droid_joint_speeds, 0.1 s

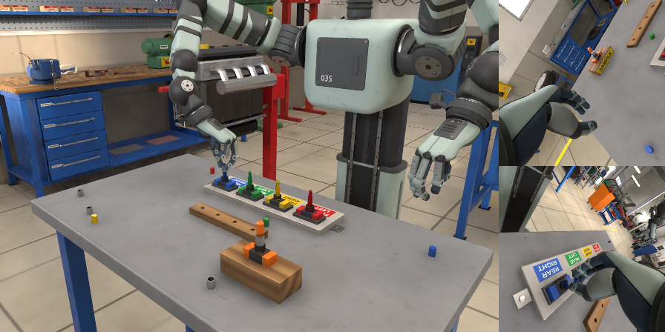R joints 124 35 28 108 11 -38 -121, 410 -144 77, 0 1 -100, -34 94 1, 6, tips 13 30 104, 20 49 105, 5 49 105, -8 35 47. L joints 146 9 -44 124 -46 2 -44, 433 348 153, -1 0 -100, -97 26 1, 22, tips 12 -22 105, 20 -56 105, 5 -56 105, -9 -34 55. Torso joints 768. Base. Camera 1074 538 411, -70 -63 -34, -67 74 0

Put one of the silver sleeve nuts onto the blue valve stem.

[-0.11, -0.02, -0.02, -0.03, -0.05, 0.07, -0.05, 1.00, 0.000, 0.000, 0.000, 0.000, 0.000, 0.000, 0.000, 0.000, 0.000, 0.000, 0.000, 0.000, 0.00, 0.00, 0.00, 0.00, 0.00, 0.00, 0.00, 0.73, 0.000, 0.000, 0.000, 0.000, 0.000, 0.000, 0.000, 0.000, 0.000, 0.000, 0.000, 0.000, 0.000, 0.000, 0.000, 0.00]
